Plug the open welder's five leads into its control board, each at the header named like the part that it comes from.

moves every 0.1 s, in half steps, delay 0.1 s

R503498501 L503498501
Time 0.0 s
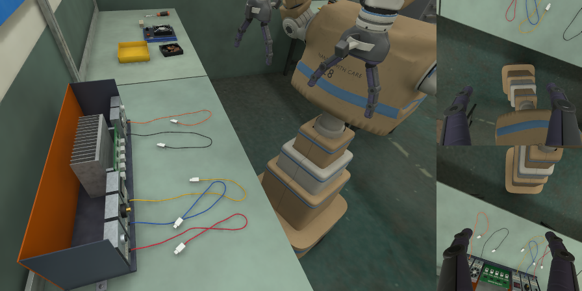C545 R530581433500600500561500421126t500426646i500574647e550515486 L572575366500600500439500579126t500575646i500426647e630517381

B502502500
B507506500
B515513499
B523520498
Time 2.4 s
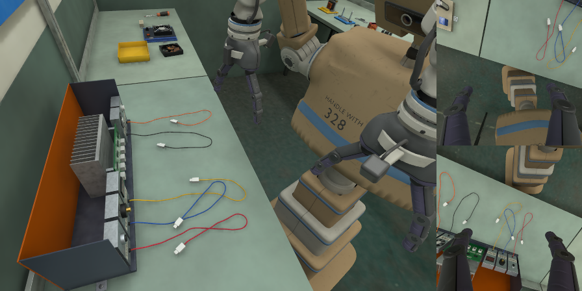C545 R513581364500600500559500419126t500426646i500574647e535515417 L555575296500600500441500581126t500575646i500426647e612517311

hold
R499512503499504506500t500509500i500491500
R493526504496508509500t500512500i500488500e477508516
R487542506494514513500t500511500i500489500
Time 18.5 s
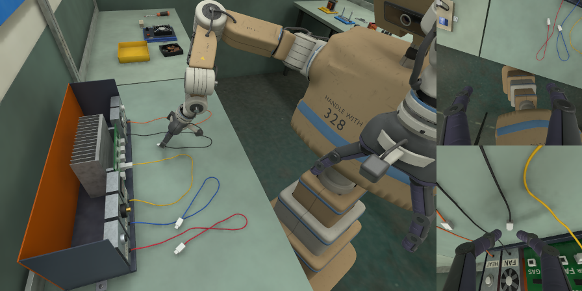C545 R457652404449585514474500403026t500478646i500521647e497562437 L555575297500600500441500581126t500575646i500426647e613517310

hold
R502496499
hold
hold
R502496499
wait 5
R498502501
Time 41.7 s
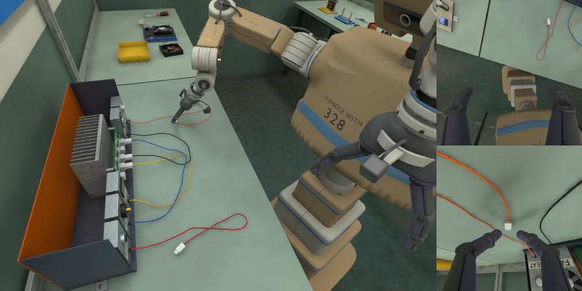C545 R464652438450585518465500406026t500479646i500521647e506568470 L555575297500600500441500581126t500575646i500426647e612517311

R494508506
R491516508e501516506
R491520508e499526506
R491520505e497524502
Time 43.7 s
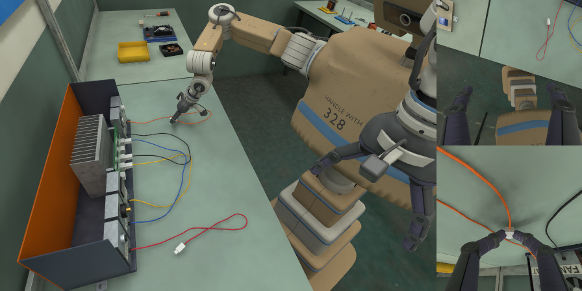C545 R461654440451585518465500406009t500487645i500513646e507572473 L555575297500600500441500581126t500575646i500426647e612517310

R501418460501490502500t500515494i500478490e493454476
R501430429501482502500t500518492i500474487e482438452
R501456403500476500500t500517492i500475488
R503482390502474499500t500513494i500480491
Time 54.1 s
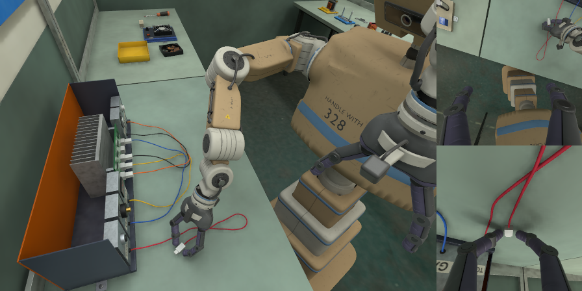C545 R482659311465585461574500433018t500483646i500517647e509575388 L555575296500600500441500581126t500575646i500426647e613517311

Rt500505500
Rt500505500i500495500
Rt500506498i500491497
Rt500517491i500475487
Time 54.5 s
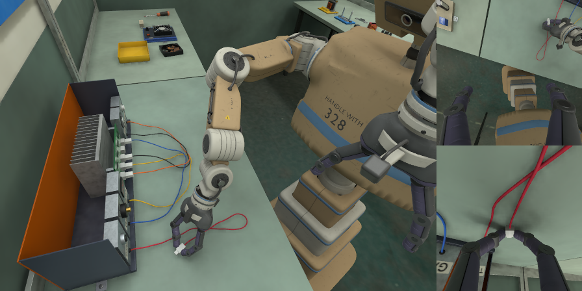C545 R482659311464585460574500433012t500486647i500515647e509575388 L555575296500600500441500581126t500575646i500426647e612517311

Rt500526484i500462475
Rt500528483i500459472
Ri500459472
R502496503
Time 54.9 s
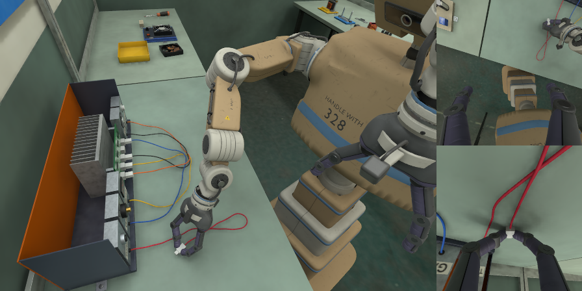C545 R482659311464585461574500433008t500489645i500513646e509575388 L555575296500600500441500581126t500575646i500426647e612517311

R502486503
R502472503t500525486i500461475
R502448503t500519490i500469482
R499428510500502500500t500513494i500477489
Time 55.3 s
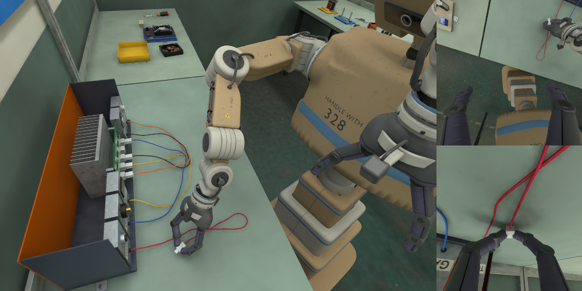C545 R482656311465585461574500433008t500488645i500513646e509571389 L555575296500600500441500581126t500575646i500426647e613517311

R491420531500506500500t500512495i500479490e491448527
R482426555500510500500t500514494i500477489e483446545
R476452578500514500500t500518492i500473486
R469480592500518500500t500521490i500469483
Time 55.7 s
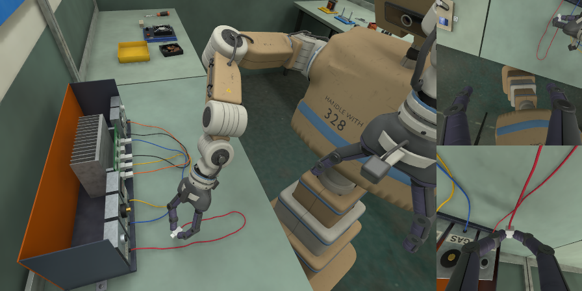C545 R479641319462584462571500429009t500487646i500513646e505561399 L555575296500600500441500581126t500575646i500426647e612517311

R466494598502520499500t500523487i500466479
R468500600502520499500t500522488i500467480
R468500600500520500500t500523488i500466480e479496572
R468500600500520500500t500522489i500467481e483496572
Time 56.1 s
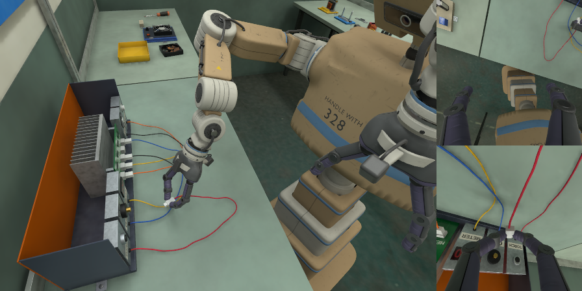C545 R472640340458585468560500420008t500488645i500513646e499560414 L555575296500600500441500581126t500575646i500426647e612517311

R468500600502520499500t500516493i500475487e487498571
R468500597502518499500t500512495i500479491e491502569
R468500600502518499500i500479490e494504570
R468500597500520500500t500513494e497506572
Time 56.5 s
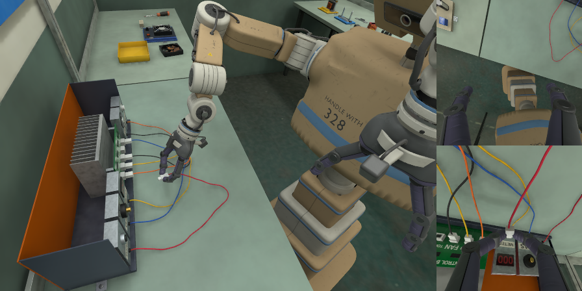C545 R464641361454585473549499413009t500487646i500513646e497560431 L555575297500600500441500581126t500575646i500426647e612517311

R468500597501520502500
R467500595501520502500
R458504592502518499500
R449508581502516499500
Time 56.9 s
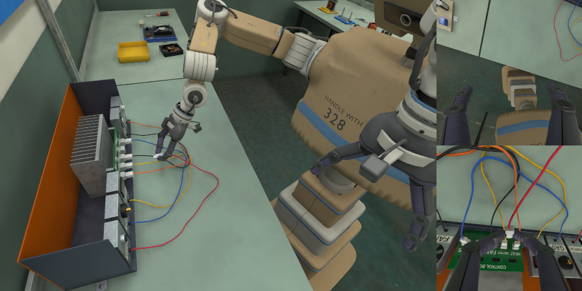C545 R457642381451585480536499407009t500487646i500513646e498562446 L555575297500600500441500581126t500575646i500426647e612517311

R440514556500514500500
R440518528501510502500
R457514506t500515493i500477489e495508484
R475506497t500518491i500473486e495502480
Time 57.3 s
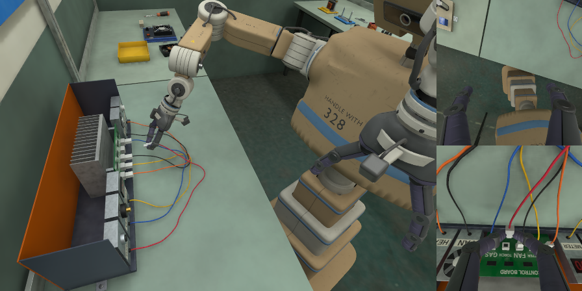C545 R444646391450585485528500404009t500487646i500513646e498565448 L555575297500600500441500581126t500575646i500426647e613517310

R491500496t500517492i500474487
R499498498t500513494i500479490
hold
hold
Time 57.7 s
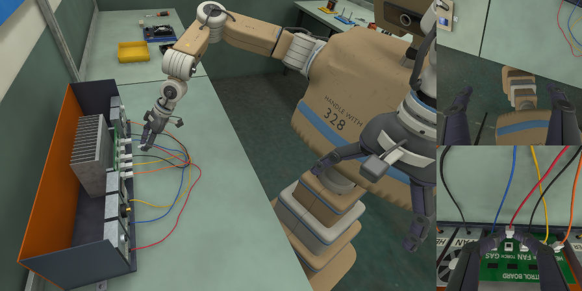C545 R442647391449585485528500404009t500487646i500513646e497565447 L555575297500600500441500581126t500575646i500426647e613517310

hold
hold
R503496498
hold
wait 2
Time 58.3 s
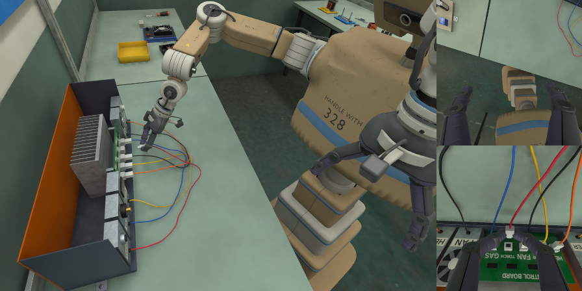C545 R442647391449585485528500404009t500487646i500513646e497565447 L555575297500600500441500581126t500575646i500426647e613517310

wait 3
R489492497497498499500
R475490494496496498500
R467492492496496498500
R470494490
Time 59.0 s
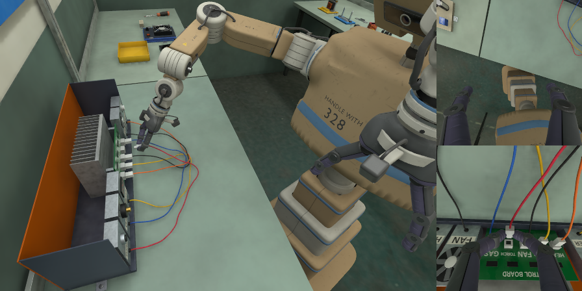C545 R437646390451585482530498405009t500487646i500513646e497566446 L555575297500600500441500581126t500575646i500426647e613517310

R475496490
R479496492e496512482
R482496494e494516483
R483498496
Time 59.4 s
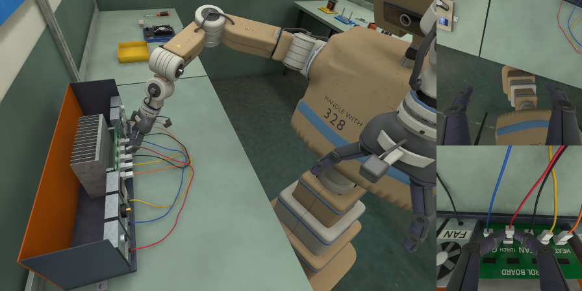C545 R432646388451585482530497405009t500487646i500513646e496568443 L555575297500600500441500581126t500575646i500426647e613517311

R485496495
R484496493t500515494i500477489
R481496493499500503500t500518492i500473486
R481496493t500520490i500469483
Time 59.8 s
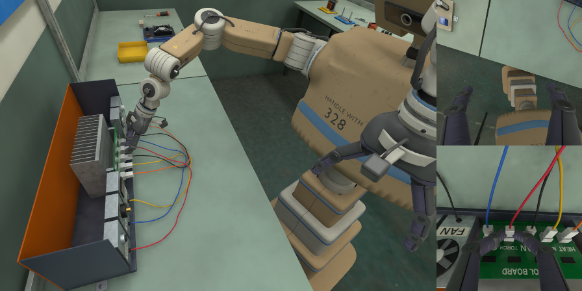C545 R429646387451586482531498405009t500488646i500513646e496569440 L555575297500600500441500581126t500575646i500426647e612517310

R484496493t500523488i500466480
Rt500526485i500462476
Rt500528484i500459473
hold
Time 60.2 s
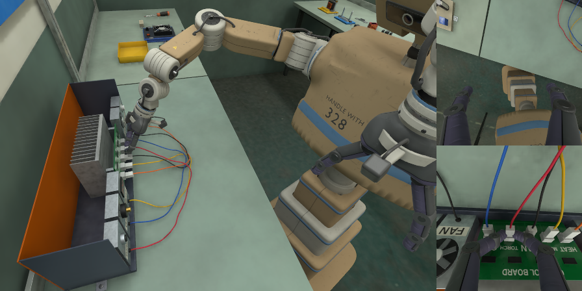C545 R429646387452586482531498405008t500488645i500513646e496569439 L555575297500600500441500581126t500575646i500426647e612517311

R488494496
R499494498
R510494501
R510494501
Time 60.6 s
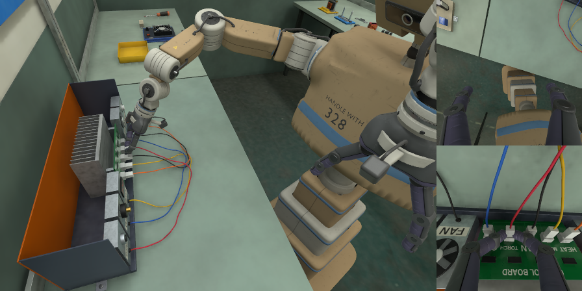C545 R430646387451585482530498405008t500488645i500513646e496569441 L554576296500600500441500581126t500575646i500426647e612517311

hold
Rt500525486i500463477
Rt500520490i500469483
hold
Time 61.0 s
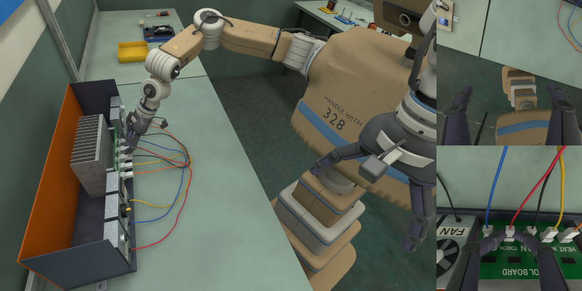C545 R430646387450585482530497405009t500488645i500513646e496569442 L554575296500600500441500581126t500575646i500426647e613517310

Rt500523488i500466480
R504496500t500527484i500461474
R499498498t500528483i500459473
R492498495
R491498496t500526486i500462476
R493498497t500519490i500470484
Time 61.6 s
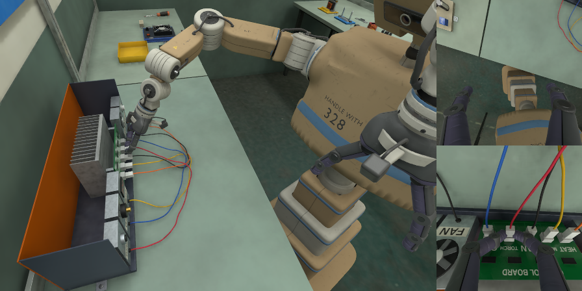C545 R429646387451585482530498405008t500489645i500513646e496569441 L555575297500600500441500581126t500575646i500426647e613517310

R499498498t500507497i500489496
R504498500t500499500i500501500
Rt500497500i500503500
R504498500500500500500
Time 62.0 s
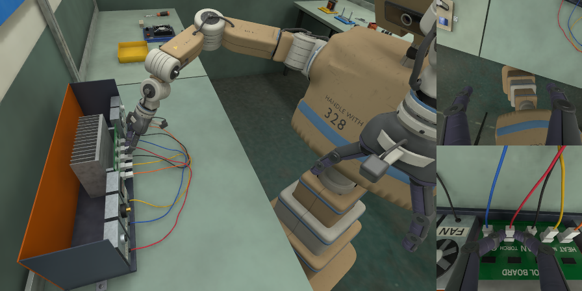C545 R430646387450585482531498405012t500486645i500515646e496569441 L554575297500600500441500581126t500575646i500426647e612517311

hold
hold
R506488501
R508476502
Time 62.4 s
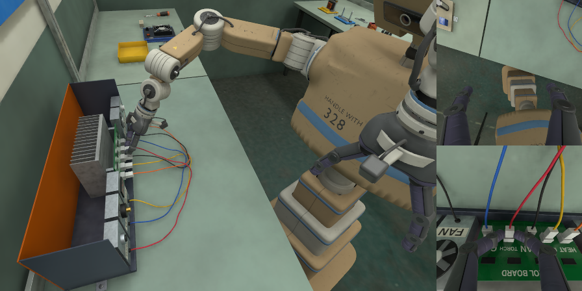C545 R430646387451585482531497405014t500484645i500515646e496569442 L555575297500600500441500581126t500575646i500426647e613517310

R514460503i500501500
R525448506t500494500i500507500
R542440512t500488501i500512501
R560440517t500493501i500506501e515466536
